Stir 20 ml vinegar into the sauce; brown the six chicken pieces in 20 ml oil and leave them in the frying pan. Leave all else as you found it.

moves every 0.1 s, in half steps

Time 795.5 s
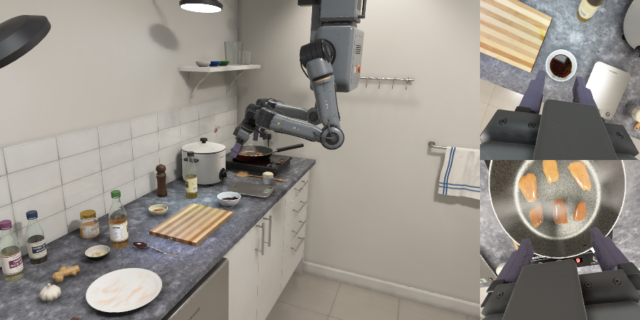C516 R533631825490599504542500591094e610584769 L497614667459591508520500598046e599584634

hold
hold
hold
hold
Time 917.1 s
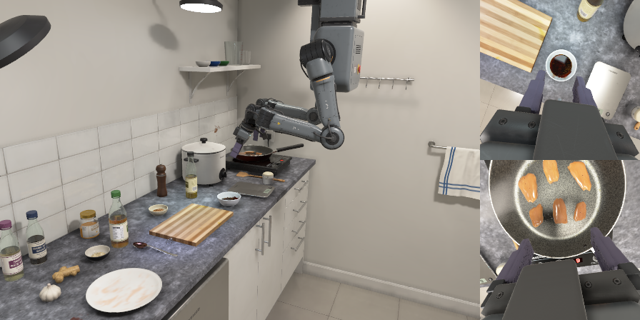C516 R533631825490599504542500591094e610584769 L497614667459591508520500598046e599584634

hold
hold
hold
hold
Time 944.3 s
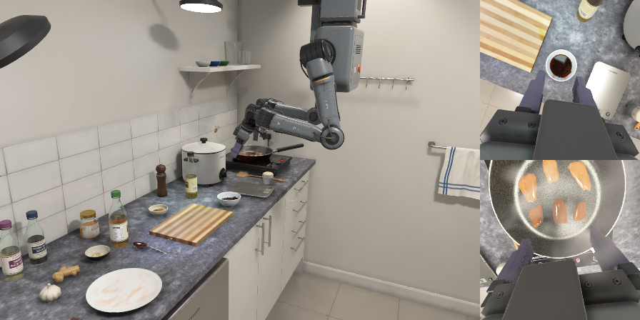C516 R533631825490599504542500591094e610584769 L497614667459591508520500598046e599584634

hold
hold
hold
hold
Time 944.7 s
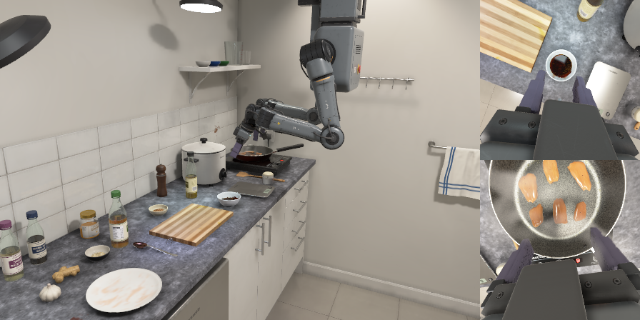C516 R533631825490599504542500591094e610584769 L497614667459591508520500598046e599584634

hold
hold
hold
hold
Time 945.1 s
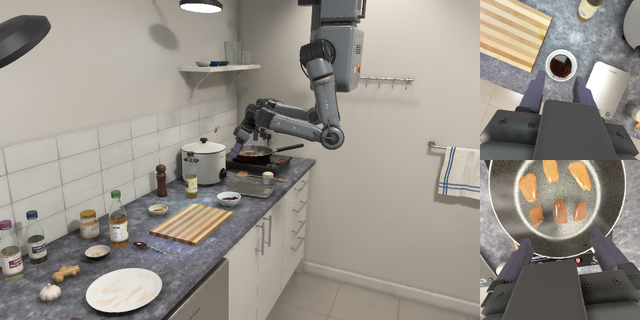C516 R533631825490599504542500591094e610584769 L497614667459591508520500598046e599584634

hold
hold
hold
hold
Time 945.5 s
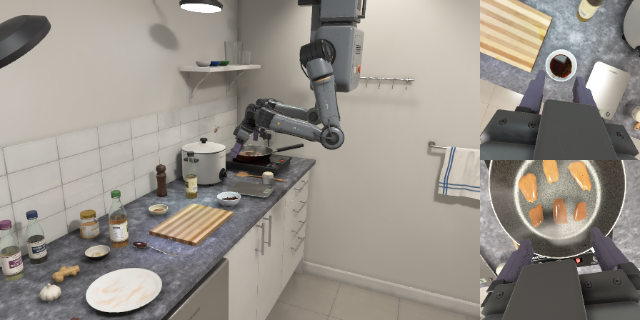C516 R533631825490599504542500591094e610584769 L497614667459591508520500598046e599584634

hold
hold
hold
hold
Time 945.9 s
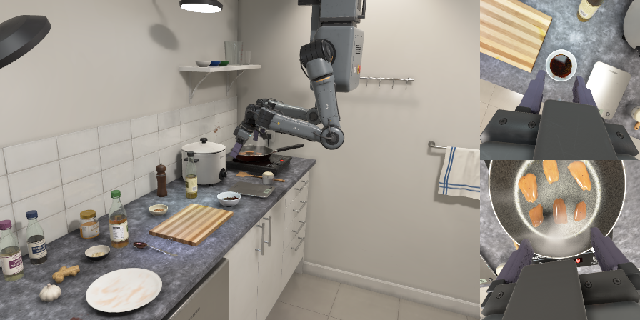C516 R533631825490599504542500591094e610584769 L497614667459591508520500598046e599584634

hold
hold
hold
hold
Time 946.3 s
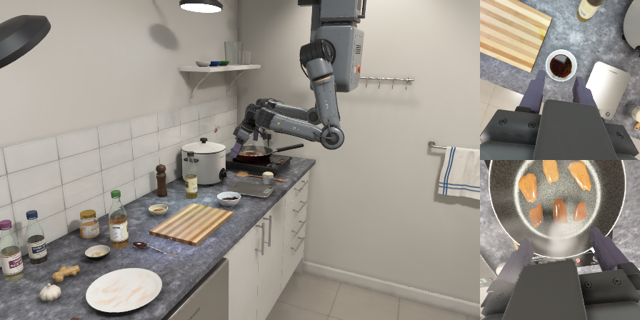C516 R533631825490599504542500591094e610584769 L497614667459591508520500598046e599584634

hold
hold
hold
hold
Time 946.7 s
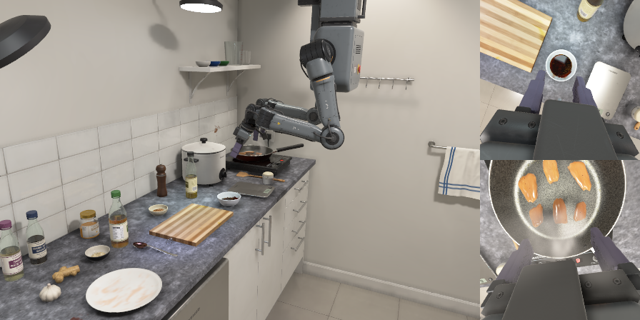C516 R533631825490599504542500591094e610584769 L497614667459591508520500598046e599584634

hold
hold
hold
hold
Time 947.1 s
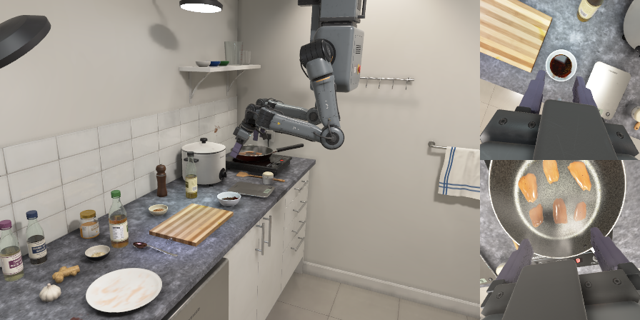C516 R533631825490599504542500591094e610584769 L497614667459591508520500598046e599584634

hold
hold
hold
hold
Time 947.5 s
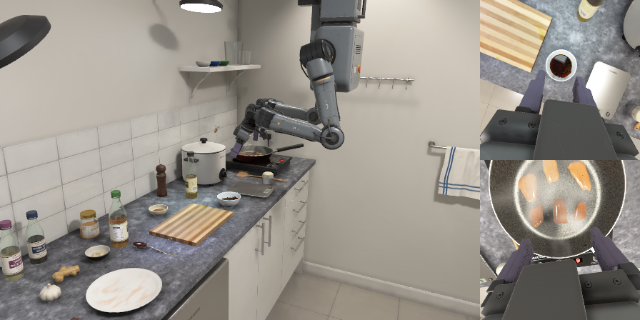C516 R533631825490599504542500591094e610584769 L497614667459591508520500598046e599584634

hold
hold
hold
hold
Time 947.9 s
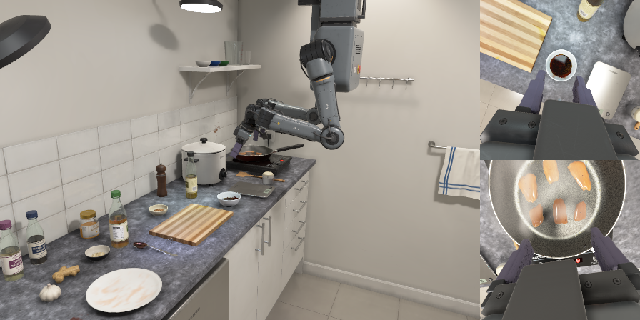C516 R533631825490599504542500591094e610584769 L497614667459591508520500598046e599584634

hold
hold
hold
hold
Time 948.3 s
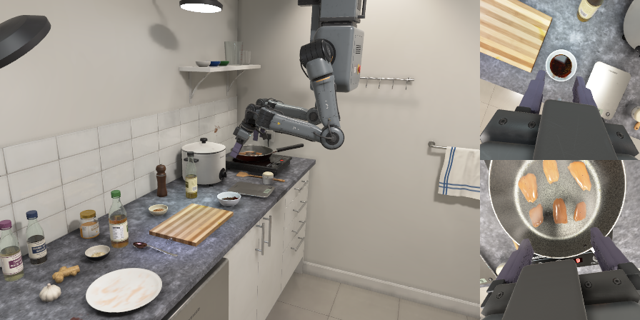C516 R533631825490599504542500591094e610584769 L497614667459591508520500598046e599584634

hold
hold
hold
hold
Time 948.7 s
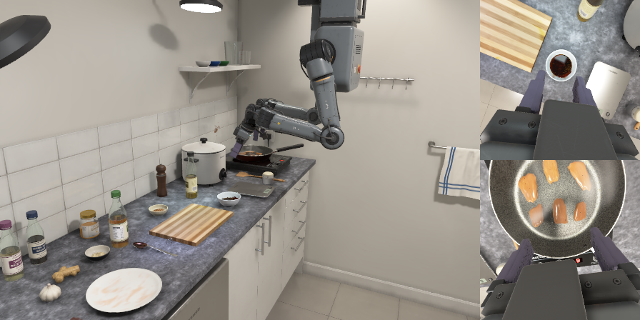C516 R533631825490599504542500591094e610584769 L497614667459591508520500598046e599584634

hold
hold
hold
hold
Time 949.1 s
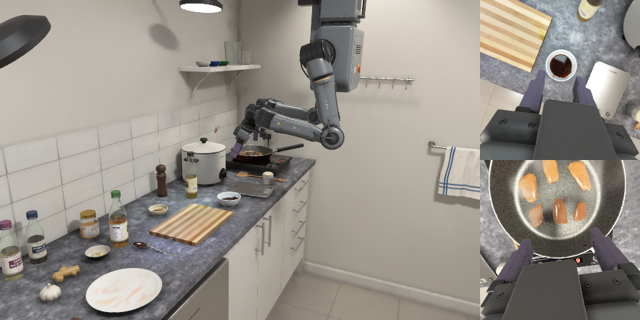C516 R533631825490599504542500591094e610584769 L497614667459591508520500598046e599584634

hold
hold
hold
hold
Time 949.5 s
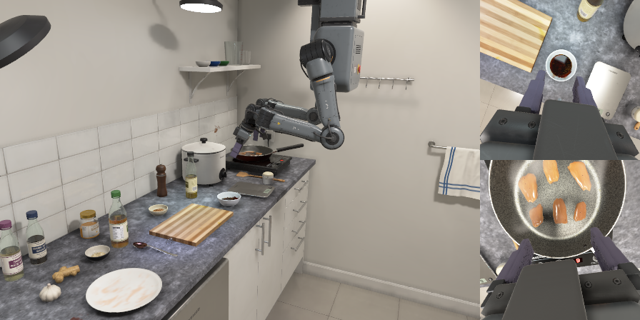C516 R533631825490599504542500591094e610584769 L497614667459591508520500598046e599584634

hold
hold
hold
hold
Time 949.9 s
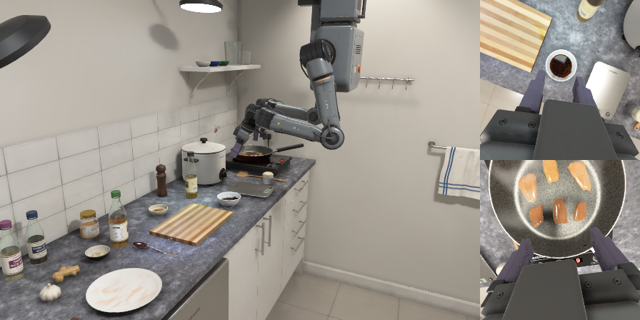C516 R533631825490599504542500591094e610584769 L497614667459591508520500598046e599584634

hold
hold
hold
hold
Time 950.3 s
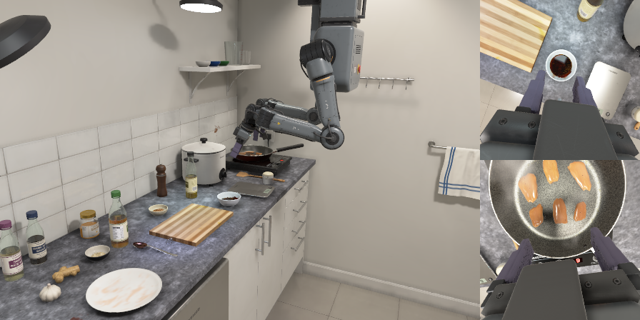C516 R533631825490599504542500591094e610584769 L497614667459591508520500598046e599584634

hold
hold
hold
hold
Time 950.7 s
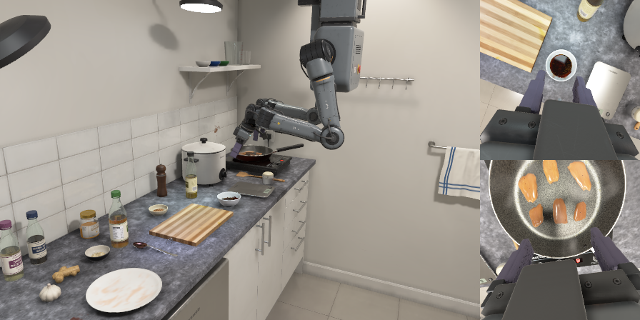C516 R533631825490599504542500591094e610584769 L497614667459591508520500598046e599584634

hold
hold
hold
hold
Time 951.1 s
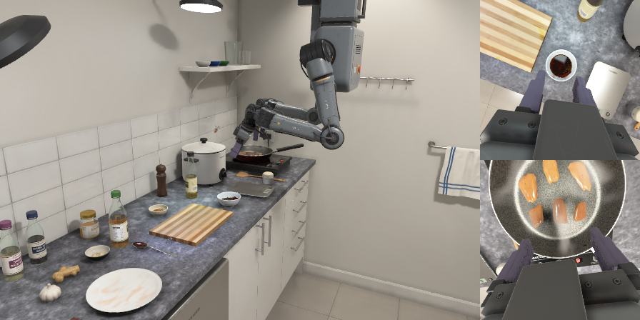C516 R533631825490599504542500591094e610584769 L497614667459591508520500598046e599584634

hold
hold
hold
hold
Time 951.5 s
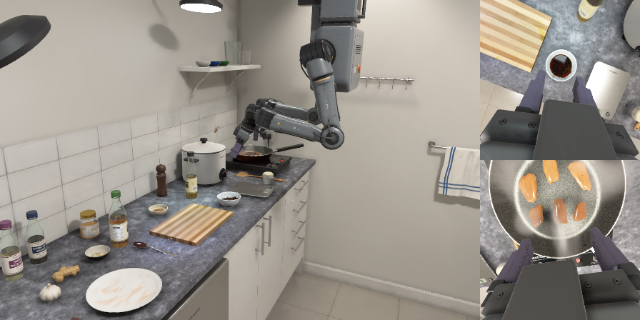C516 R533631825490599504542500591094e610584769 L497614667459591508520500598046e599584634

hold
hold
hold
hold
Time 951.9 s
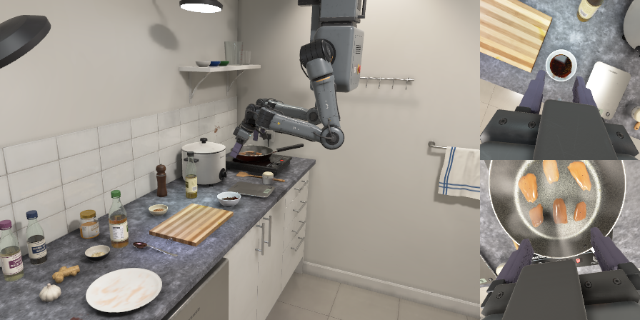C516 R533631825490599504542500591094e610584769 L497614667459591508520500598046e599584634

hold
hold
hold
hold
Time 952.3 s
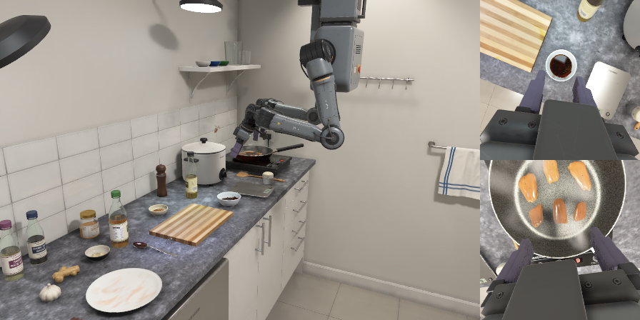C516 R533631825490599504542500591094e610584769 L497614667459591508520500598046e599584634

hold
hold
hold
hold
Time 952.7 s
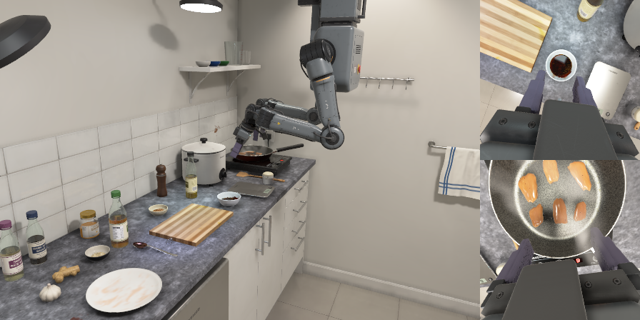C516 R533631825490599504542500591094e610584769 L497614667459591508520500598046e599584634

hold
hold
hold
hold
